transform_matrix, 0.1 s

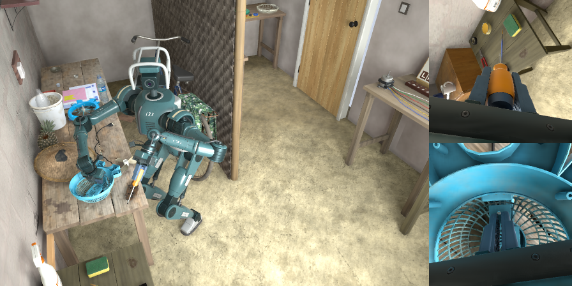R 456 -30 66, -28 -16 -95, -49 87 0, 5. L 440 334 310, 70 13 -70, -69 -10 -71, 30. Base. Camera 1021 1305 1349, -59 -52 -62, -65 76 -1
right matrix: -0.828 -0.489 -0.275 0.456 -0.463 0.872 -0.157 -0.030 0.317 -0.003 -0.949 0.066; gripper: 0.005
left matrix: 0.158 -0.693 0.703 0.440 -0.987 -0.098 0.126 0.334 -0.019 -0.714 -0.700 0.310; gripper: 0.030
base: 0.000 0.000 0.000

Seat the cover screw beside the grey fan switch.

right gripper: 0.020
left matrix: 0.158 -0.693 0.703 0.440 -0.987 -0.098 0.126 0.334 -0.019 -0.714 -0.699 0.311; gripper: 0.000
